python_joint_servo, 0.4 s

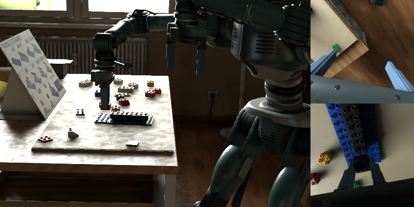R joints 82 64 -91 100 -94 83 -101, 454 -337 69, -1 1 -100, 68 73 0, 30. L joints 101 23 -81 93 -79 102 -107, 444 57 254, 0 0 -100, 0 100 0, 110. Torso joints 382. Base. Camera 1360 1111 520, -59 -77 -25, -79 61 2
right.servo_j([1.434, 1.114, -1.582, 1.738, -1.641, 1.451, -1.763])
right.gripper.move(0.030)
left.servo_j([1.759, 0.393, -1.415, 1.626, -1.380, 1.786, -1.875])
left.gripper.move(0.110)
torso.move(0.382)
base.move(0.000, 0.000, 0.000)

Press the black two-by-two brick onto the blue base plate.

right.servo_j([1.391, 1.102, -1.599, 1.729, -1.682, 1.400, -1.754])
right.gripper.move(0.000)
